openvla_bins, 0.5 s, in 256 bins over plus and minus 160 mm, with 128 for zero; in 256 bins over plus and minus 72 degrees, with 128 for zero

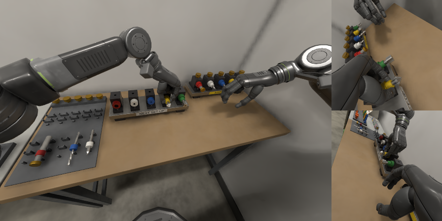R 253 -32 422, -33 70 64, -93 -37 -7, 40, tips 15 19 125, 23 74 125, 6 75 125, -10 40 66, -21 39 60. L 9 -42 444, -7 69 72, -97 12 -21, 6, tips 16 -31 124, 16 -59 126, 7 -45 63, -10 -43 56, -22 -41 51. Base. Head -15 31. Camera 361, 7 -69 -72

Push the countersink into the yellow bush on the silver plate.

128 128 128 128 128 128 107 128 128 128 128 128 128 128 128 128 128 128 128 128 128 128 128 128 128 128 128 128 27 127 142 132 125 113 132 128 128 128 128 128 128 128 128 128 128 128 128 128 128
